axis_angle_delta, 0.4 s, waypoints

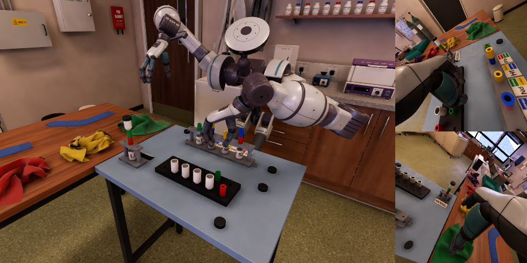R 658 -218 1152, 0 0 -100, 100 0 0, 119, tips 21 -14 152, 30 130 154, 6 130 155. L 762 194 977, -1 -1 -100, -35 94 0, 32, tips 21 -32 153, 33 -84 155, 9 -84 154. Camera 1387 544 1374, -73 -52 -45, -59 81 1

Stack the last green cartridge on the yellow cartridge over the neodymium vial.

right position: 0.0 0.0 0.0; rotation: 0.38 0.93 0.00 0.1
left position: 7.4 4.7 -5.8; rotation: 0.02 -0.03 -1.00 14.3; thumb: 0.0 0.0 0.0; index: 0.1 -0.1 0.0; middle: 0.0 0.0 0.0
